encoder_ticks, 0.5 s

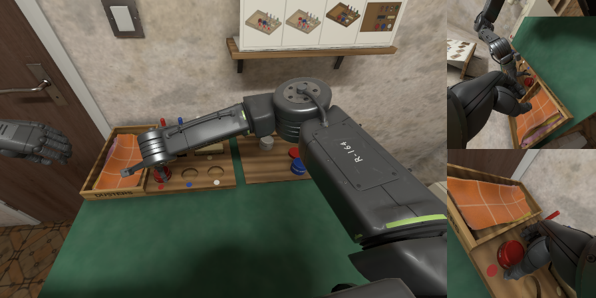R joints 96 6 -106 96 55 -68 87, 507 106 853, 0 0 -100, 97 26 0, 72, tips 13 -3 105, 18 81 106, 3 82 105, -10 82 102, -24 81 89. L joints 94 78 -78 105 123 -77 -72, 455 300 1001, 28 -2 -96, 9 100 1, 19, tips 16 -28 105, 18 -60 105, 3 -60 105, -10 -61 102, -23 -62 92. Torso joints 627. Base. Head -12 46. Camera 133 -14 1298, 68 -14 -72, -20 -98 0
3136,2111,840,3136,2677,1278,3037,72,13,-3,105,18,81,106,3,82,105,-10,82,102,-24,81,89,3118,2932,1158,3244,3451,1173,1227,19,16,-28,105,18,-60,105,3,-60,105,-10,-61,102,-23,-62,92,627,0,0,2048,1916,2570

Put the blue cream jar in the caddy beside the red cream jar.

3168,2168,862,3198,2704,1267,3009,73,13,-4,105,18,81,106,3,82,106,-10,82,103,-24,82,89,3117,2932,1158,3243,3451,1173,1226,18,16,-28,105,18,-60,106,3,-60,105,-10,-61,102,-23,-62,92,627,0,0,2048,1917,2570
